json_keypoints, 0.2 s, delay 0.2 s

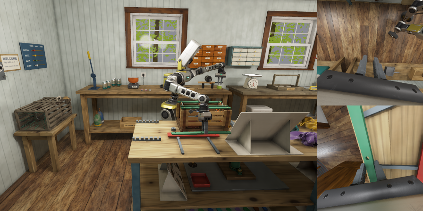R 459 -645 939, 20 -32 -93, -49 79 -38, 26. L 360 430 1092, 0 0 -100, -94 -33 0, 19. Base. Camera 663 -1672 1403, -45 85 -28, 88 47 1
{"right": {"points": [435.6, -606.7, 1049.7, 470.6, -663.1, 947.1, 448.3, -626.9, 929.9]}, "left": {"points": [360.5, 429.5, 1212.0, 341.9, 423.2, 1092.0, 378.6, 436.1, 1091.9]}, "base": [0.0, 0.0, 0.000]}

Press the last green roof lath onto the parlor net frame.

{"right": {"points": [410.2, -578.6, 1125.3, 452.5, -612.3, 1017.8, 438.0, -600.8, 1010.3]}, "left": {"points": [360.3, 429.6, 1212.1, 341.8, 423.2, 1092.1, 378.5, 436.1, 1092.0]}}
